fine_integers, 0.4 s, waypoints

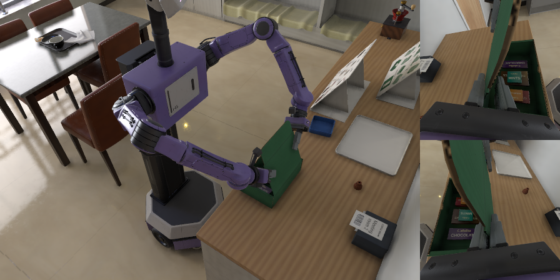R 595 -39 165, 20 79 -58, 93 4 37, 9. L 590 133 165, 25 -78 -57, -93 -2 -38, 23. Base. Camera 950 -790 1174, -47 53 -71, 79 61 -6
59483,-3902,16509,-15565,-19539,-11767,934,58987,13331,16514,16249,-19168,12084,2287,0,0,0

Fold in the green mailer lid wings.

59568,-3942,16426,-15620,-19431,-11897,0,57794,18756,23661,17144,-19714,11578,940,0,0,-1
